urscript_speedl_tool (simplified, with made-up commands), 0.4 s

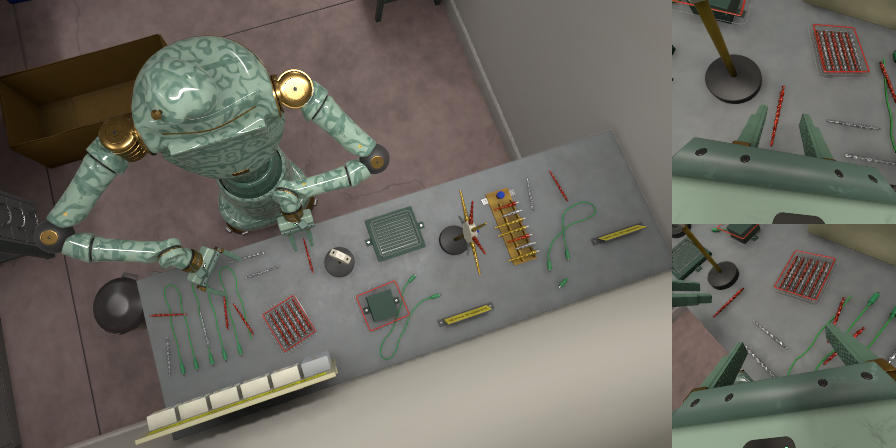R -333 1326 90, 66 70 -26, -36 -1 -93, 110. L -102 1377 197, 20 72 -66, -96 0 -29, 46. Base. Camera 1463, 1 98 19, 100 -1 0

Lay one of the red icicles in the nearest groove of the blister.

right: speedl(in_tool([0.000, 0.000, 0.000, 0.00, 0.00, 0.00]), a=5)
right: rq_move(0)
left: speedl(in_tool([-0.018, -0.004, 0.050, 0.01, -0.02, 0.01]), a=5)
left: rq_move(190)
set_base([0.000, 0.000, 0.000])
